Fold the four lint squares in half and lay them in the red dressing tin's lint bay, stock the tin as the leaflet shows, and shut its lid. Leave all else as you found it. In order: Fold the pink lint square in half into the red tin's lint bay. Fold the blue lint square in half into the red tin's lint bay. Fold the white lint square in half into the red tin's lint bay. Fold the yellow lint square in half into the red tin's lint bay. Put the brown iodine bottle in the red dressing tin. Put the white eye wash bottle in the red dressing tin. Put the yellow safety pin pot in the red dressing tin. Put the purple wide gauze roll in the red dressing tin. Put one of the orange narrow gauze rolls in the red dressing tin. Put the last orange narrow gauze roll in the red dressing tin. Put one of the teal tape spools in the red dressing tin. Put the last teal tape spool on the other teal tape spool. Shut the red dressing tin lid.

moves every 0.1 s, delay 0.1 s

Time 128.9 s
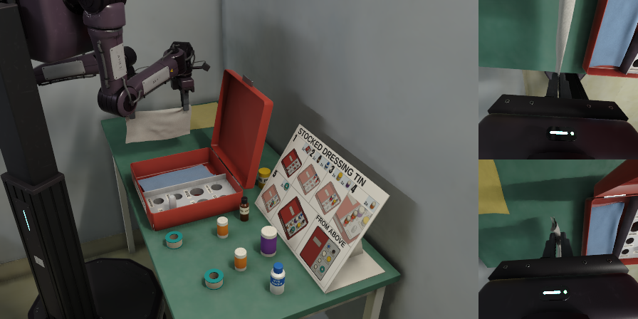C530 R449669628500600499539499408009e411625546 L403669609500600499539499408003e317625593

B472458500
B469453501
L501500499 B467451501
B467452501
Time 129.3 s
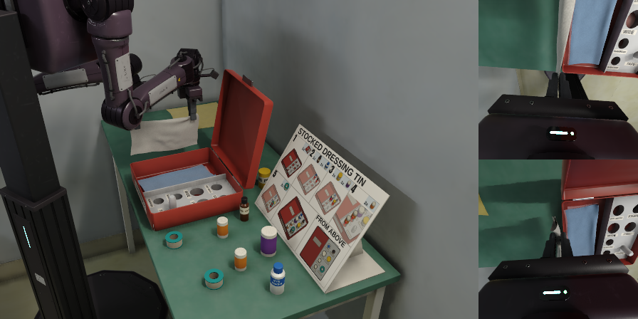C530 R460669604500600500540500408009e421625524 L414669584500600500539500408003e327625571

B470455500
B474461500
B480470500
B486480501
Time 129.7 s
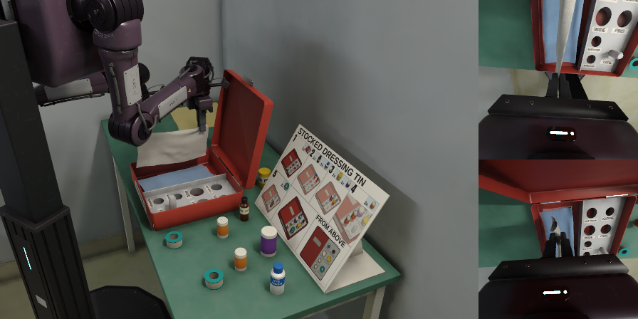C530 R468669585500600500540501408009e430625505 L423669565500600500539500408003e336625551

B494491500
hold
hold
hold
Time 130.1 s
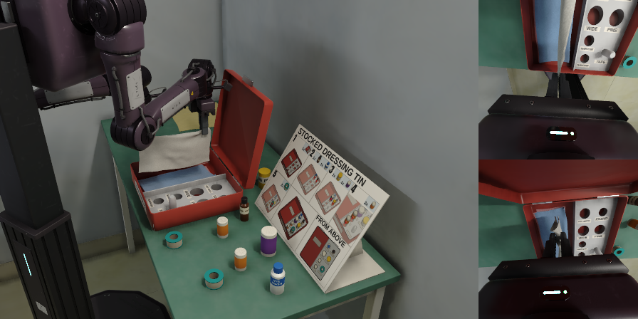C530 R469669583500600500540500408009e431625502 L423669564500600500539500408003e336625549

hold
hold
hold
hold
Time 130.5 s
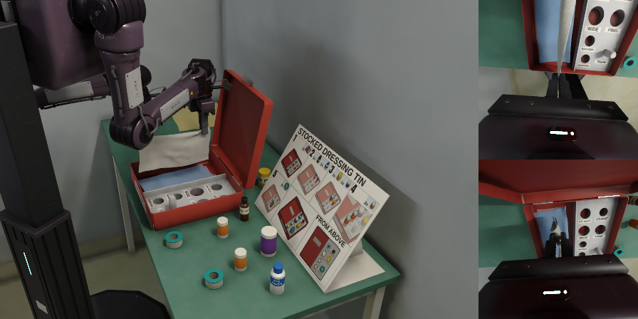C530 R469669582500600500540500408009e430625502 L423669563500600500539500408003e337625549

hold
hold
hold
hold
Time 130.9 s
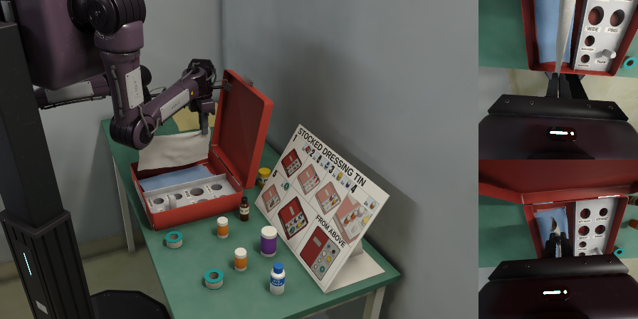C530 R469669583500600500540500408009e431625502 L423669563500600500539500408003e337625549

hold
hold
hold
hold
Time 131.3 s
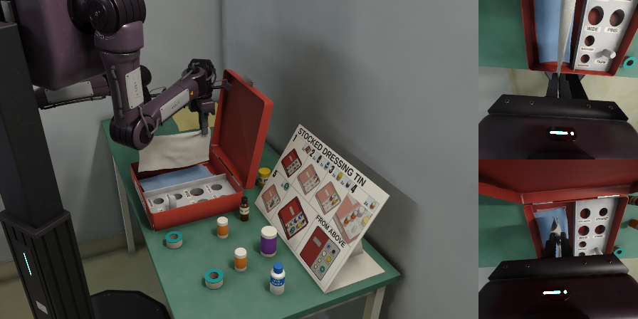C530 R469669583500600500540500408009e431625502 L423669563500600500539500408003e337625549

hold
hold
hold
hold
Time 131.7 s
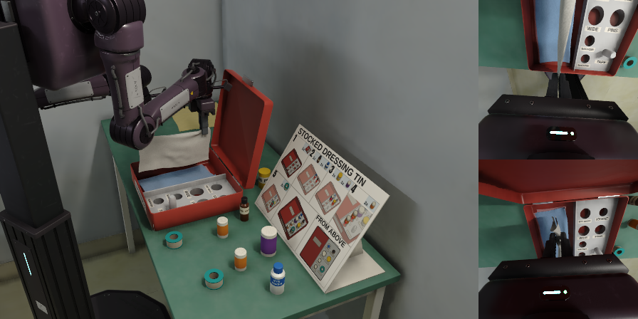C530 R469669583500600500540500408009e431625502 L423669563500600500539500408003e337625549

hold
hold
hold
hold
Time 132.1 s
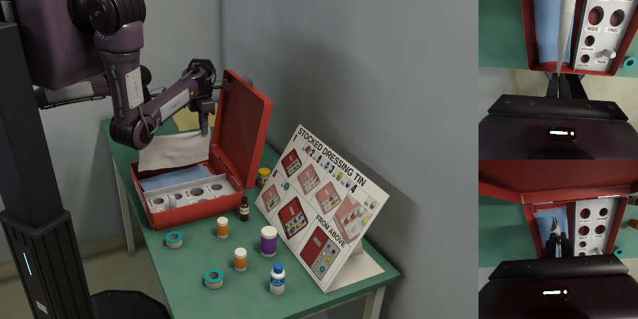C530 R469669583500600500540500408009e431625502 L423669563500600500539500408003e337625549

hold
hold
hold
R502505496 L501505496
R505511492 L504511492
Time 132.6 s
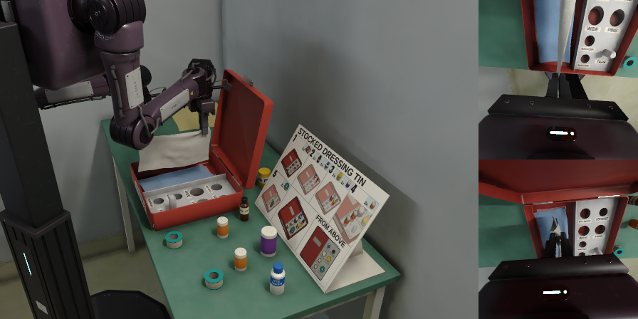C530 R470670582500600500540500408009e431625502 L424670562500600500539500408003e337625549

R507517488 L507517488500499499500
R508521485 L508521485
R507523484 L507524485500500500500
R505522486 L505523487
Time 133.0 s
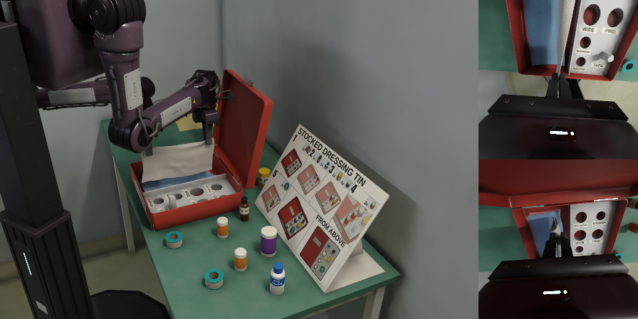C530 R473679577500600500540500408009e431625497 L427679557500600500540500408003e338625554

R502517492 L502516492
R500510497 L500510497
R499506499 L499506500
R498504500 L498504500
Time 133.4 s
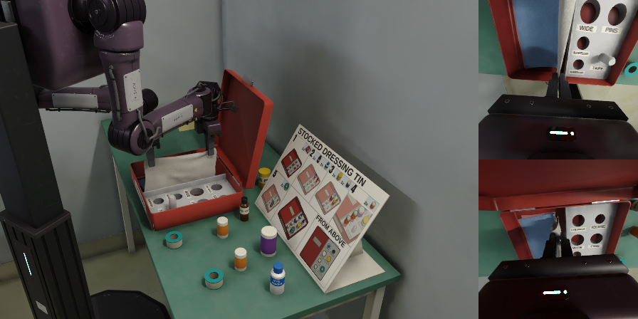C530 R474685574500600500540500408009e431625495 L428685555500600500540500408003e339625557

R497505503 L497505502
R497507505 L497508505
R496509508499500499500 L496509509499500499500
R494509511498500499500 L494509511498500499500
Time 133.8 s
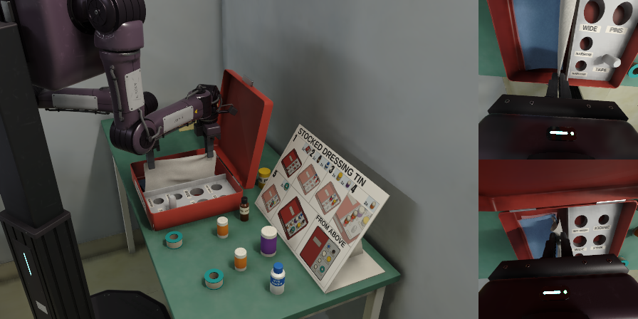C530 R473688577500600499540499408009e434625496 L427688557500600499540499408003e338625558

R494510512498500499500 L493510511498500499500
R494510513498500499500 L493511512498500499500
R493511512498500499500 L493512512498500499500
R493511511498500499500 L494512512498500498500
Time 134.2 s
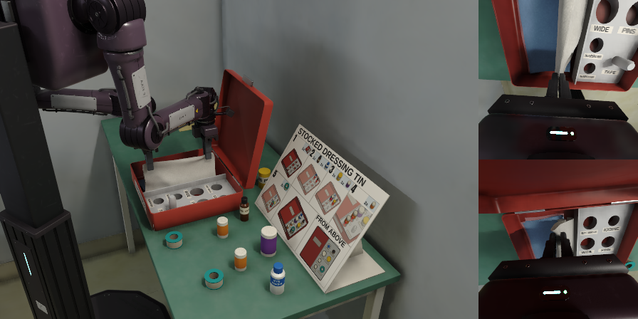C530 R471693583502600495540495408009e438625501 L424693563502600496540496408003e336625558

R494512511498500498500 L494512512498500498500
R494512512498500498500 L493513511497500499500
R494513512498500499500 L493513511
R494513512498500499500 L494513512498500499500
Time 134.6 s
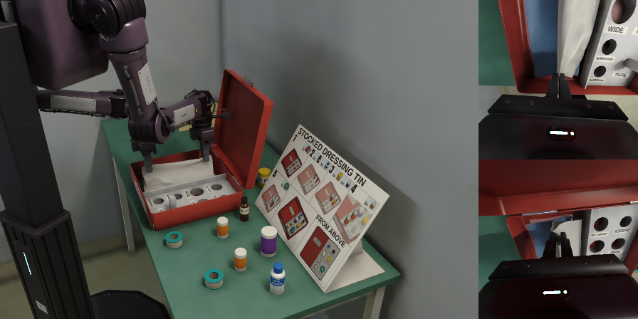C530 R468699588504600492539491409009e442624508 L422699568503600492540491409003e335625558

R494513511498500499500 L494513512498500499500
R493513512 L494514511498500499500
R493513512498500499500 L494514512498500499500
R494513511498500499500 L493514512498500499500
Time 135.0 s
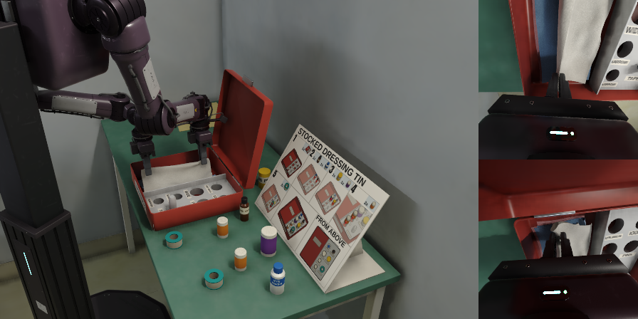C530 R466706594505599488539487409009e444622516 L420706574505599489539488409003e335625559

R495512510498500499500 L494512510498500499500
R495510508 L496510508498500499500
R497506506 L497507506
R498504503499500499500 L497505504
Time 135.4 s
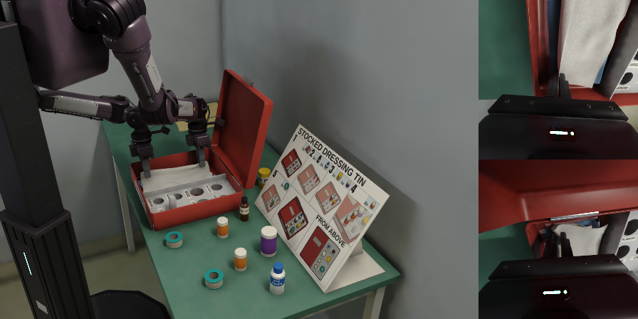C530 R464711598506599486539485409009e444619523 L418710578506599486539485409003e336625560

R498502502
hold
L500500500500500499500
hold
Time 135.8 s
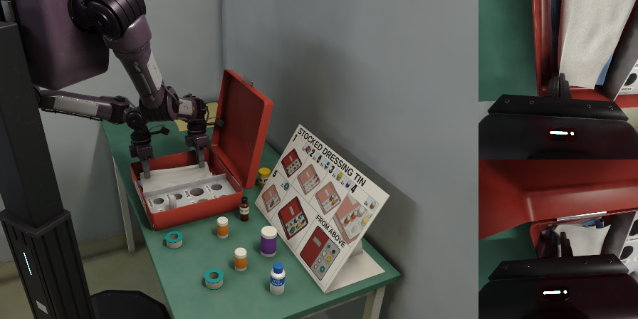C530 R464711598507599485539484409009e444618525 L418711578507599486539484409003e336625561

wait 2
L499499499
R500499498500500500511 L500499498500500500512
hold
R500499498 L500499498
R500499498
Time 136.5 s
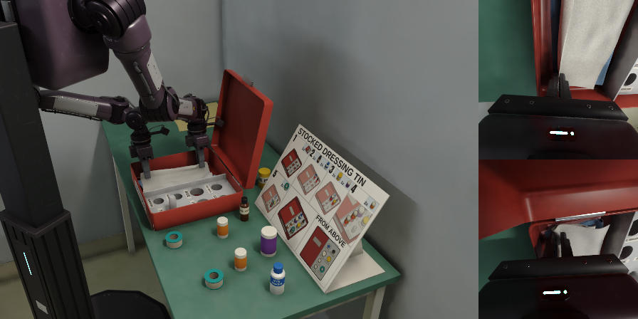C530 R464711598507599485539484409009e445619525 L418711578507599486539484409003e336625561

hold
R499497499 L499498499
R499494500 L499495500
R499491500 L499492501
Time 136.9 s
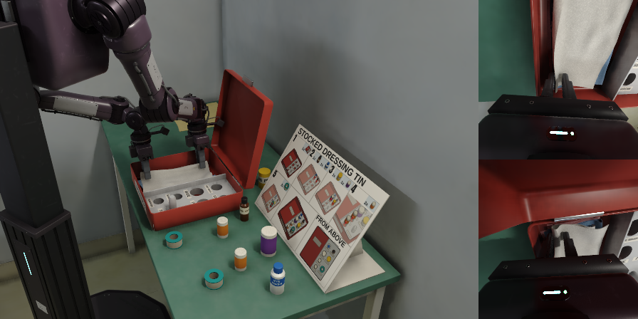C530 R464711598507599485539484409020e444619524 L418711578507599486539484409015e335625560

R498488501 L499488501
R498486502 L499486502
R498483503 L498483503
R497478504 L497478504
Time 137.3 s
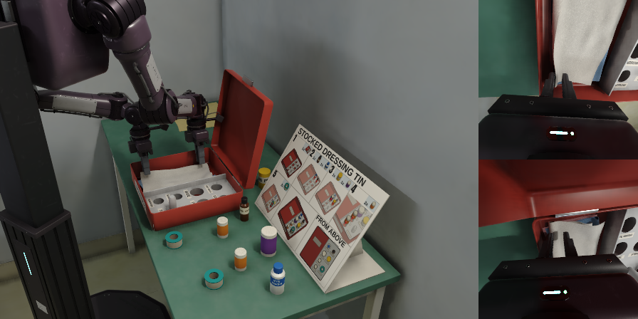C530 R463705599507599485539484409020e444620523 L417705579507599486539484409015e335625557

R497476504502500501500 L498476504501500501500
R498477503504500502500 L498477502503500502500
R499477501505500502540 L499477501505500502540
R499477500505500502500 L500477500506500503540
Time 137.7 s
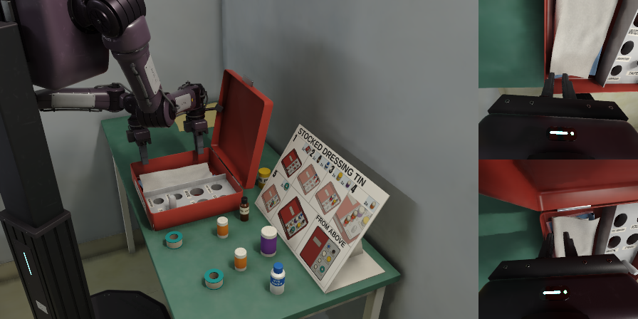C530 R463695601505599489539488409020e442621519 L416695581505599489539488409015e335625553

R499477500505500503500 L500478500506500503540
R499477501505500503500 L500478501506500503540
R500481501505500502500 L499481501504500502540
R500487500503500501500 L499487500503500501500
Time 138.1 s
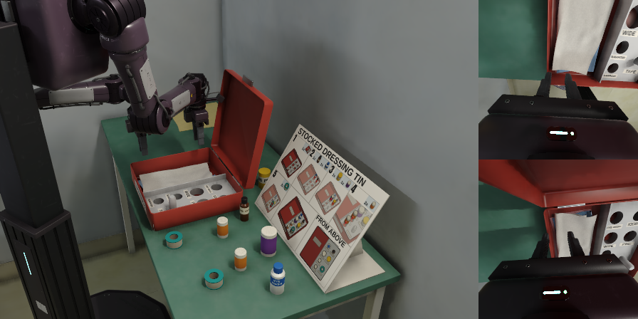C530 R462685601501600498539498408051e439623515 L417685581501600498539498408041e334625553

R499493499 L500493499
R499497499501500500500 L500497500
hold
hold
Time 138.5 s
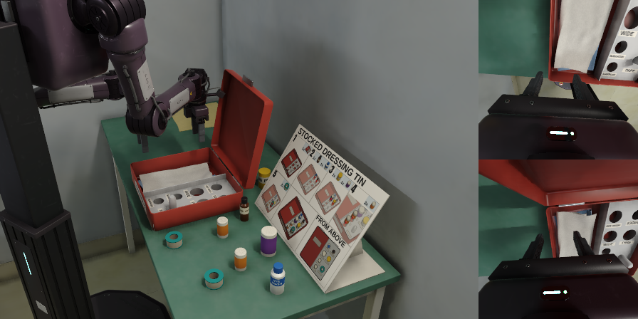C530 R462682601500600500539500408060e438623514 L417682581500600500540499408060e334625553

hold
B502503500
B506511499
B512522497
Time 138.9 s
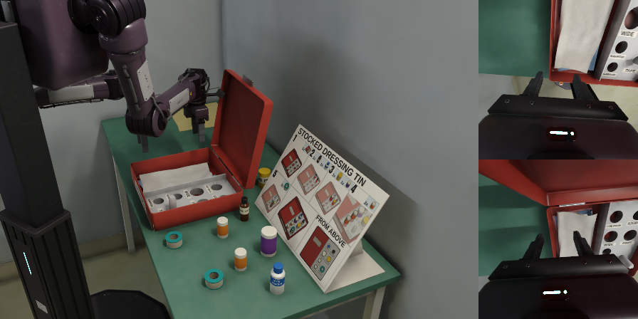C530 R462682602500600500539500408060e437623516 L416682582500600500539500408060e333625555

L497500503500500500500 B519532495
B525541495
B528548495
B530552494
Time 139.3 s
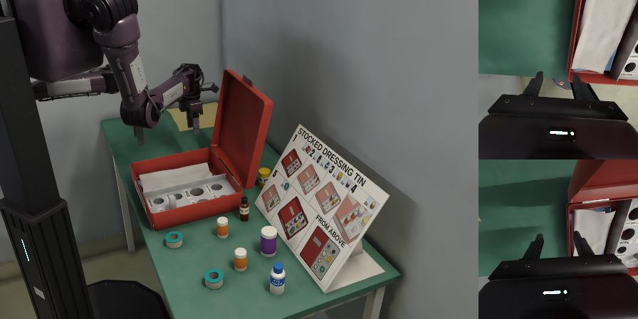C530 R454683620500600500538500407060e428623533 L408683601500600500538500408060e325625574

B531552493
B530550493
B527546494
B523539495
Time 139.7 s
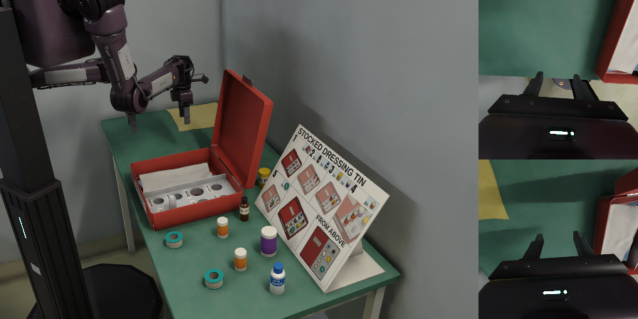C530 R444683642500600500536500407060e416623555 L397683624500600500536500407060e314625598

B518530496
B512520497
B505509499
hold
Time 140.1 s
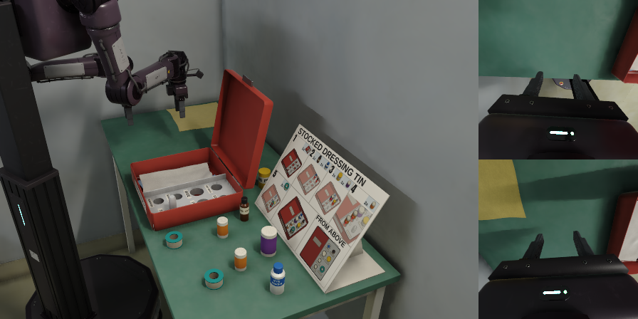C530 R440683652500600500535500406060e412623564 L393683634500600499535499406060e310625609

hold
hold
hold
hold
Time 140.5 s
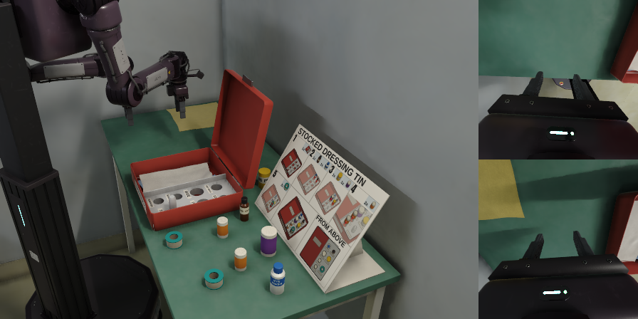C530 R441682650500600500535500406060e412623564 L394682632500600500535500406060e310625608

hold
hold
hold
R500499498
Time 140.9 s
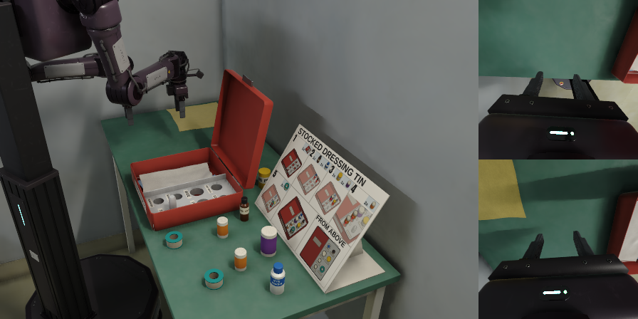C530 R440682651500600500535500406060e412623564 L394682633500600500535500406060e310625608

hold
R504500504 L504501504
R509502509 L509502509
R516504514 L516504514
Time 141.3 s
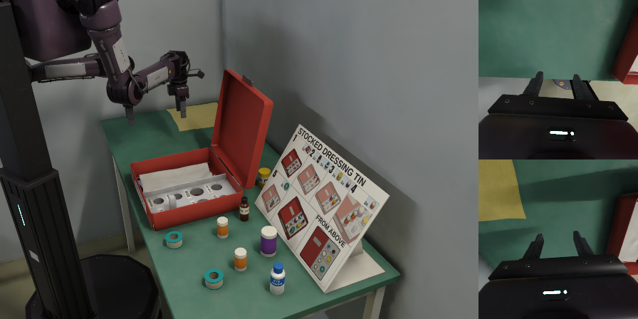C530 R443683653500600500535500406060e413622567 L396683635500600500535500406060e313625610

R522505518 L522505519
R524505521 L524505521
R523505521 L524505521
R521504518 L521504519
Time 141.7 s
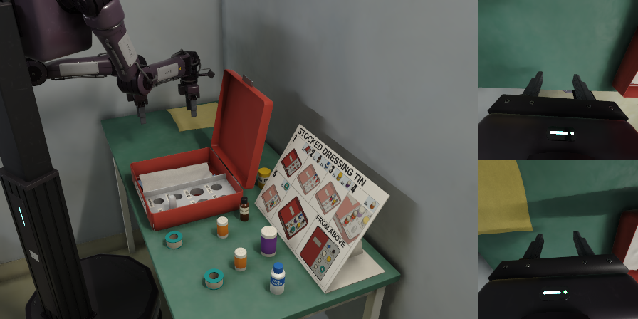C530 R453686662500600500535500406060e420617578 L406686644500600500535500406060e323625617

R518502515 L517503516
R513501511 L513502511
R509501508 L509501507
R505500504 L505500504
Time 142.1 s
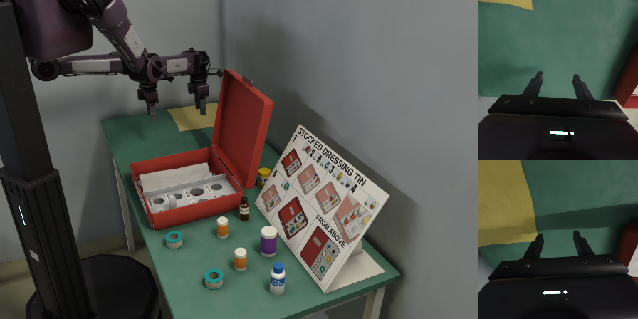C530 R460687668500600500535500406060e425612586 L413687650500600500535500406060e330623622

hold
hold
hold
hold
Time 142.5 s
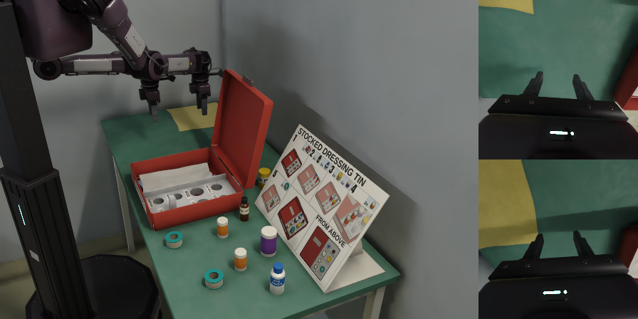C530 R460687668500600500535500406060e425611586 L414687650500600500535500406060e330623623

B503501500
B510503500
B518506500
R500501502 B525508500
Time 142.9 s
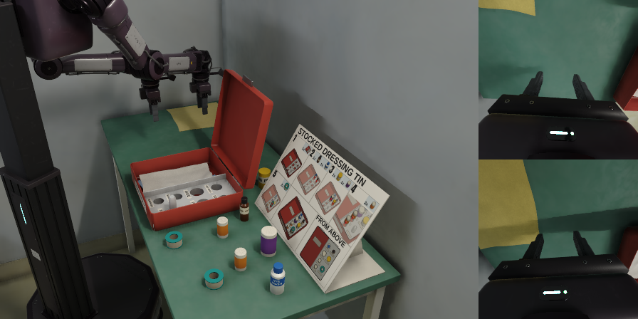C530 R462687671500600500535500406060e427611591 L415687654500600500535500406060e332623627

B532510501
B538512501
B542514500
B544515500
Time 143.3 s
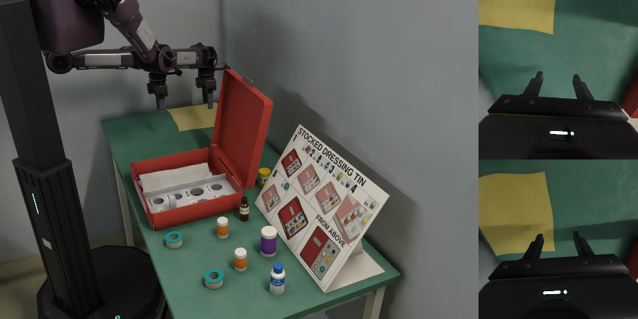C530 R467688689500600500535500406060e432611607 L420687671500600500536500407060e337623644

B545515500
B545515501
B544514501
B541513500
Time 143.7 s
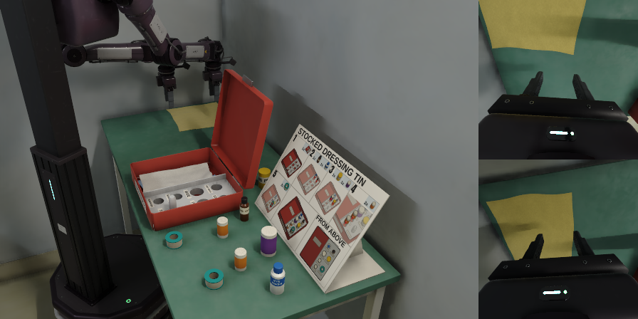C530 R473688709500600500536500407060e438611627 L426687691500600500536500407060e343623664

B537512500
B531510500
B525508500
B517505500
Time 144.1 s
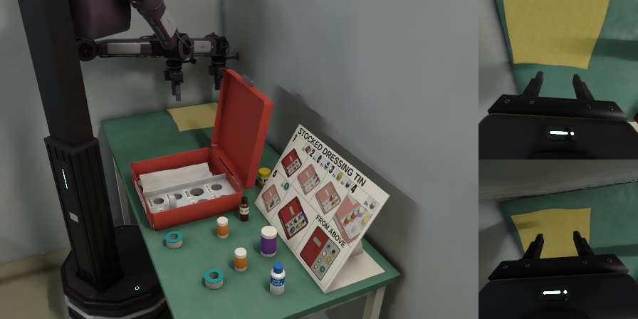C530 R477688724500600500536500407060e442612641 L430687706500600500536500407060e347623678

B509503500
L499499498
hold
hold
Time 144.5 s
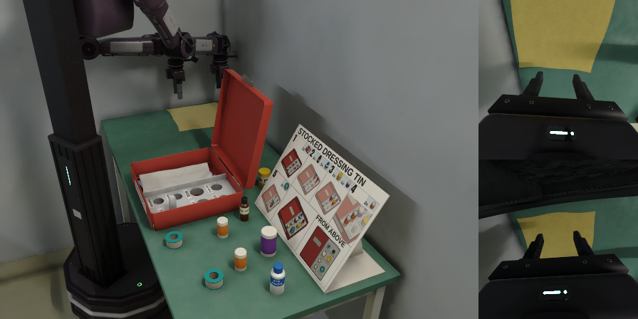C530 R478687725500600500536500407060e443612643 L431687708500600500536500407060e348623680

hold
hold
hold
hold
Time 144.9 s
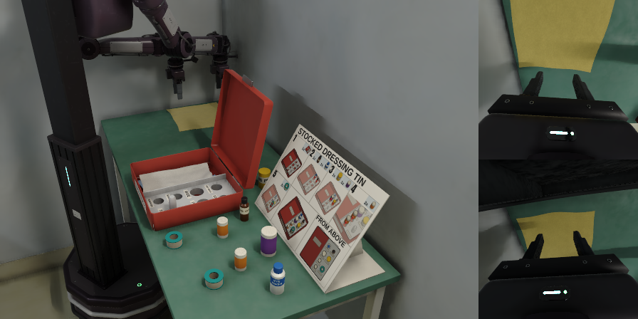C530 R478688726500600500536500407060e443611644 L431687708500600500536500407060e348623680

hold
hold
hold
R499501499 L499501500
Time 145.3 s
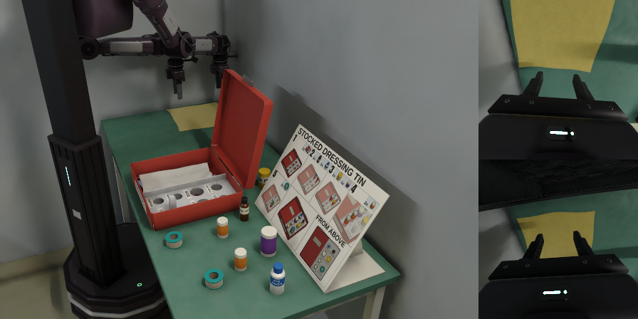C530 R478687726500600500536500407060e443611644 L431687708500600500536500407060e348623680

R499506500e502504504 L500506500e503506502
R499513500e501513503 L500514500e503515501
R499520499e501518503 L499521499e502520501
R499525499e502517504 L499525499e501520503
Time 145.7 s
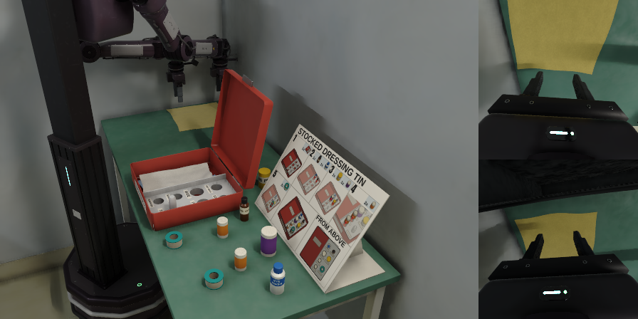C530 R478694726500600500536500407060e443617644 L431694708500600500536500407060e348628680

R499523499e502517504 L499524499e502519504
R499520499e502517503 L499521499e502519502
R499517499e502518503 L499518499e502519501
R500518498e501518503 L499518499e502519501
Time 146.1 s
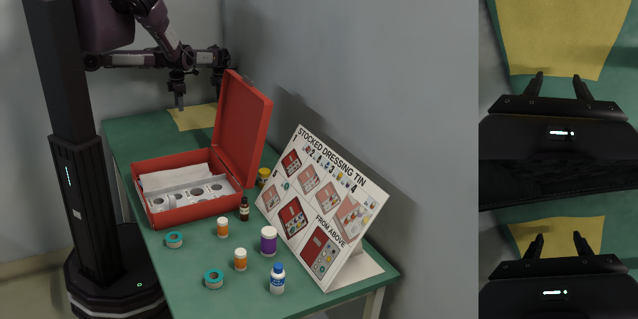C530 R478704726500600500536500407060e443625645 L431704708500600500536500407060e348637681

R499518498e501518503 L499518500e502519501
R499516499e501518502 L499516500e502519500
R500510499e501516501 L499510499e503517498
R499503499 L499503499
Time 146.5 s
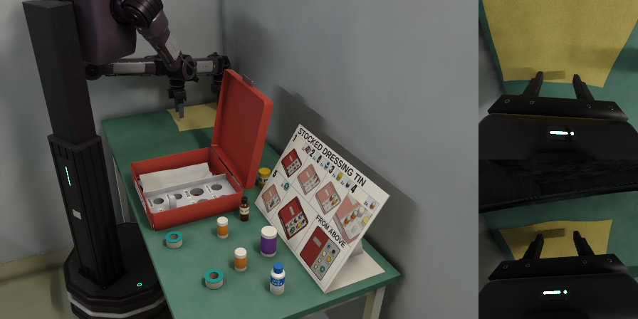C530 R478711726500600500536500407060e443634644 L431711708500600500536500407060e348646680

hold
hold
hold
hold
R499500500 L499500500
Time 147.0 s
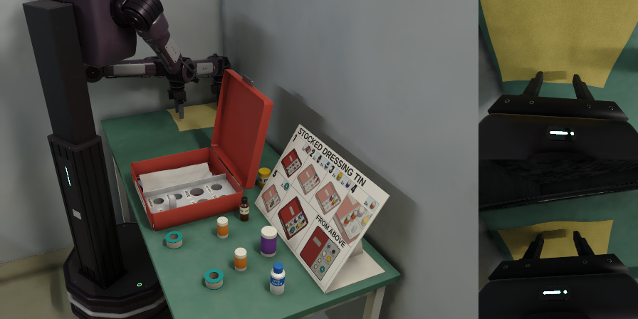C530 R478711726500600500536500407060e443635644 L431711708500600500536500407060e348646680

R499500501 L499501500
R499500501 L498502501
R499501502 L497502501
R499502502500499500500 L497503501
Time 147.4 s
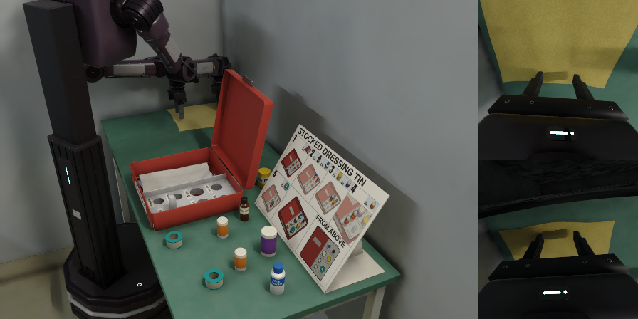C530 R478711727500600500536500407060e443634645 L431712708500600500536500407060e348646681

R499501501 L498503501500499500500
R499501500 L499502501
R499501500 L499502500
R499500500
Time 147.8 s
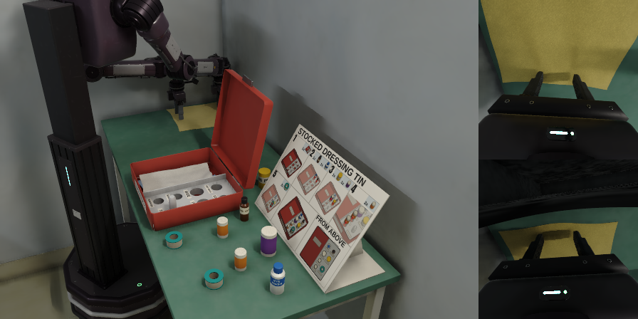C530 R478713727500600500536500407060e444633647 L430713709500600500537500407060e347646681

L499501499
R499502499 L499502500
R499504498 L499504500
R499504499 L499504500
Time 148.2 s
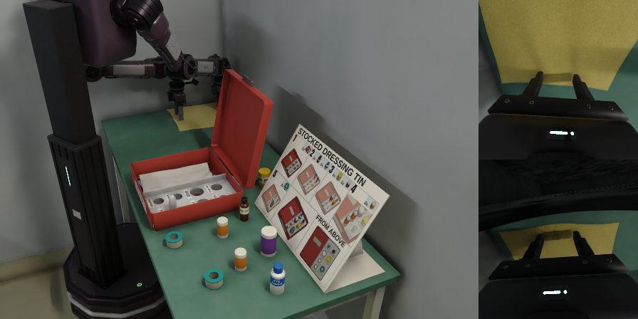C530 R478714728500600500536500407060e444632647 L430714709500600500536500407060e347646682

R499503499 L499503499
R499502499 L499503499
R499501499 L499503499
R499501499
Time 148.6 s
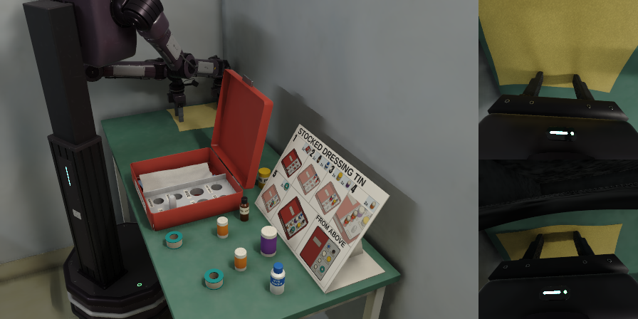C530 R478715728500600500536500407060e444632648 L430716709500600500536500407060e347646682

R499502499 L499502500
hold
hold
R499502499500500500492 L499502500500500500492
